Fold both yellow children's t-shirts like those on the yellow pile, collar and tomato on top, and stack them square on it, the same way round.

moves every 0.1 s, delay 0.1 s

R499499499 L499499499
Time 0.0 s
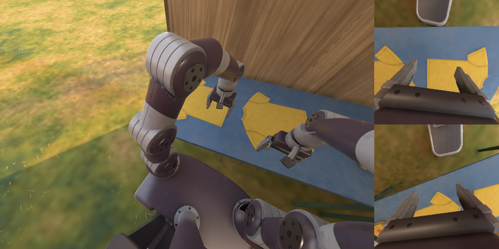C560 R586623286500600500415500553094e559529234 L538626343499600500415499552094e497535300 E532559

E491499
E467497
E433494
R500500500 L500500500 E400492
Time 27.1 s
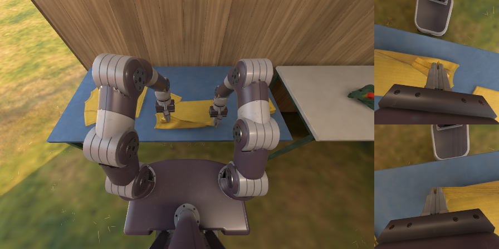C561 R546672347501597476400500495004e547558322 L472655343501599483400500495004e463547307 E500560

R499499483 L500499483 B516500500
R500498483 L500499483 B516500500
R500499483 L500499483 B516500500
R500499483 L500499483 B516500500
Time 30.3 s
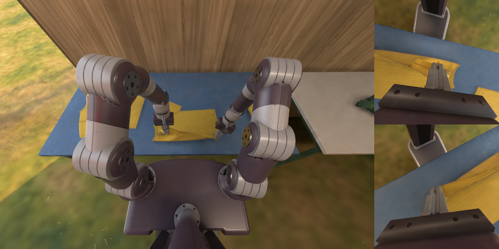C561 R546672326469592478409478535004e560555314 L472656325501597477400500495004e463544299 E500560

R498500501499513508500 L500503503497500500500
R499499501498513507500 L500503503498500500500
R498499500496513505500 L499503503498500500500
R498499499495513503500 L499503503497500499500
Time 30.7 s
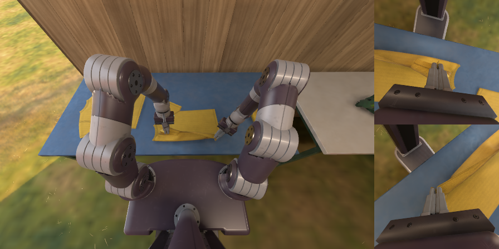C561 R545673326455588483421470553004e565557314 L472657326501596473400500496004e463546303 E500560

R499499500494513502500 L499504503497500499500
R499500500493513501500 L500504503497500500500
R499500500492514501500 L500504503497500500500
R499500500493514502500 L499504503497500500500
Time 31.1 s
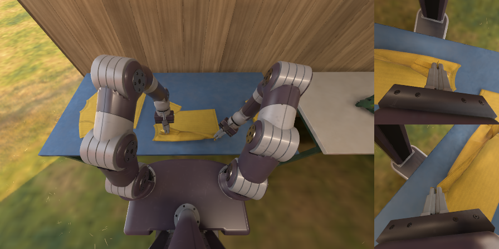C561 R545673327449585484434474571004e568558315 L472659328502595468400500495004e464549307 E500560

R500500500493513502500 L499504503498500500500
R499500500493513501500 L499504503498500500500
R499499500493513501500 L499504503497500500500
R499499500493513502500 L499505503497500500500
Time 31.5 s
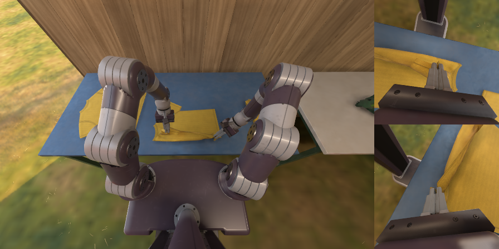C561 R544673327444582486451481585004e570560316 L472661330502593464400500495004e464552311 E500560

R499500501493513502500 L500505503498500500500
R499500501493513501500 L500505502498500500500
R499499501492514501500 L499505503498500500500
R499499500492514501500 L499505503497500500500
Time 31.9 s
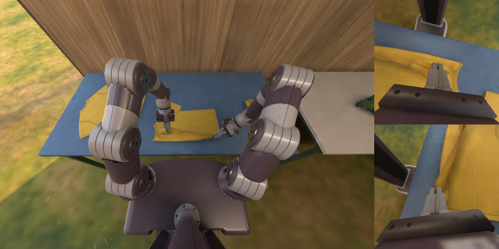C561 R544673328440579488469490595004e572561316 L472664331502592460400500495004e464556315 E500560

R500500501493513501500 L499505502
R500500501493513502500 L500505502498500499500
R499500501493513502500 L500504502
R499500501493513501500 L499504502498500500500
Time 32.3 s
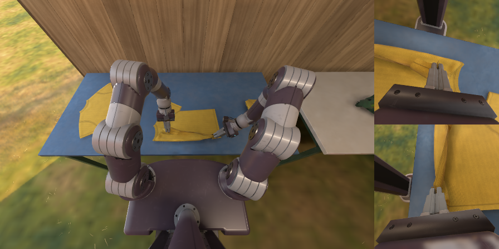C561 R544673329435576493491502600004e575563317 L472666333502590457400500495004e464559318 E500560

R499499501493513501500 L499504501
R499499501493513501500e502501499 L499503502499500500500e501503509
R500499501496508501500
R500500499
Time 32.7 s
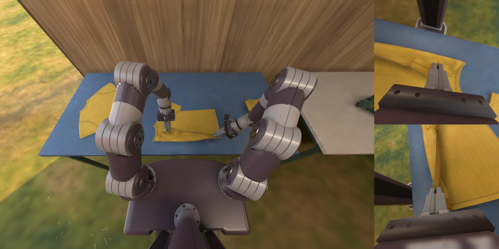C561 R544674329433574497508511599004e576564316 L472669334502589455400500496004e464561321 E500560

hold
hold
hold
R500499501496505499500 L500501500
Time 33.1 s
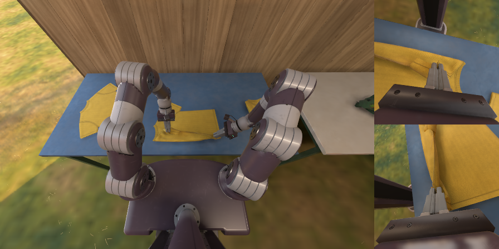C561 R544675329433574497508511599004e576565316 L472669334502589455400500495004e464561321 E500560

R500500502492510499500 L500502501
R500501502490511500500 L499502501
R500501502490511500500 L499502501
R500501503490511499500 L499503501
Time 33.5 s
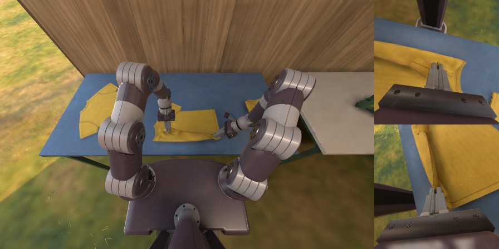C561 R544675330433574497523525594004e576565317 L472670334502589455400500495004e465562321 E500560

R500501502490511499500 L499504501
R500501502490511499500 L499504502
R500502502490511499500 L500504502
R499502503491511500500 L500504501
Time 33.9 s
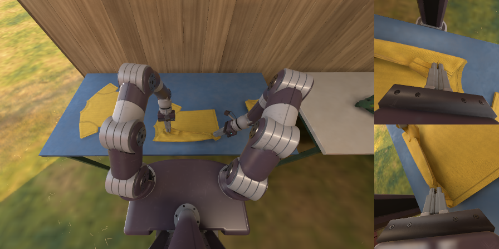C561 R544676332434575497539538584004e576566318 L472672336502589455400500495004e465564323 E500560

R499502502491511500500 L499505501
R500501502490511499500 L499505502
R500501502490511499500 L499505502
R500502502490511499500 L499505501
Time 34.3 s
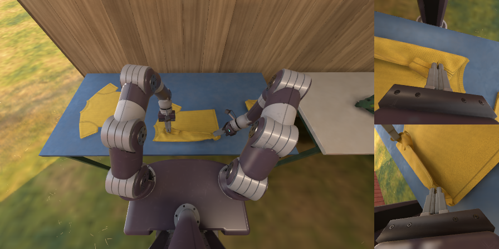C561 R544677333433575497552549570004e576567319 L472674337502589455400500495004e465566324 E500560

R500503503490511499500 L499505500
R500502503490511500500 L500505501
R499502502491512500500 L500505501
R500503502491512499500 L500505501
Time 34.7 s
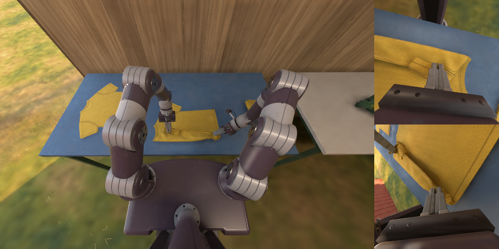C561 R545679335433574497563558551004e577569321 L472677337502589455400500495004e465568325 E500560

R500503502490511499500 L499505500
R500503503490511499500 L499505500
R499503503490511500500 L499504501
R499503502490511500500 L499504500
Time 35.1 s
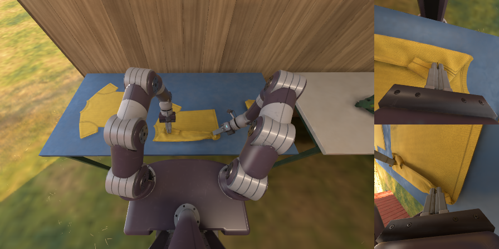C561 R545680336433574497570564531004e577570322 L472679338502589455400500495004e465570327 E500560

R500503502491511499500 L499503500
R500504502491511499500 L500503499
R500504502491510500500 L500502499
R500502502494507500500 L499501499
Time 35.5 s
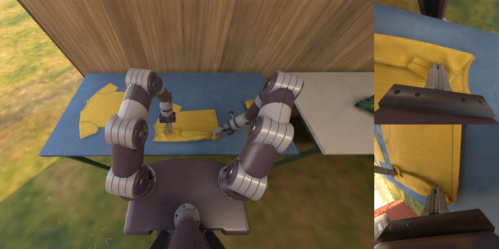C561 R545682337433574497574567510004e577572324 L472681338502589455400500495004e465572327 E500560

hold
R499499499
hold
hold
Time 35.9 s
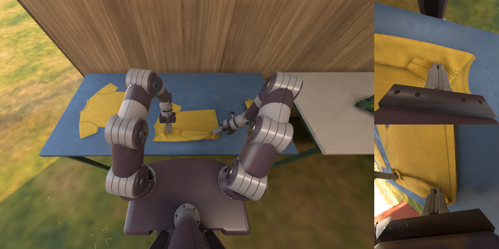C561 R545682338433574497574567507004e577572324 L472681338502589455400500495004e465572327 E500560

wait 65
R500498499500499500507 L500499500500500500506
R501498498 L500498501
R501498498
L499498500500500500497
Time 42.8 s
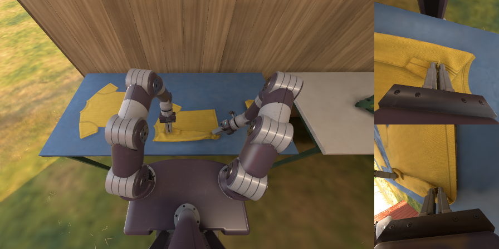C561 R545682337433574497574567507011e577572323 L472681338502589455400500496010e465572327 E500560

R504498500 L499495503502500500500
R509498500 L499492507505500500505
R511498500 L499491509506500500500
R511498500 L499492510506500500500
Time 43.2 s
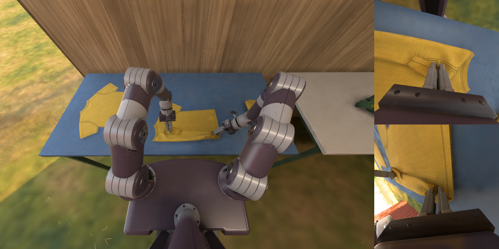C561 R549682338433574497574567507011e579572323 L472678342502592461400500496009e465569326 E500560

R511498501 L499493512506500500500
R511498501 L499495512506500500500
R511497500 L499497513506500500500
R510497500 L499498513506500501500
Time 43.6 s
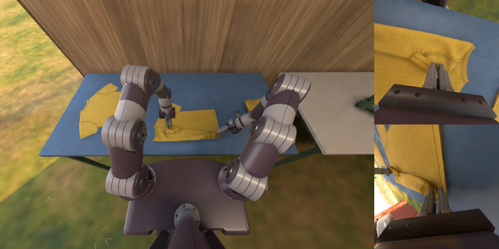C561 R554681338433574497574567507011e582572321 L471676348502595469400500496009e464566324 E500560

R509497500501499499500 L499498513506500501500
R507496501502498499503 L499498514506500500500
R506495501502498499500 L498498514506500500500
R506495500502497499500 L498498514506500500504
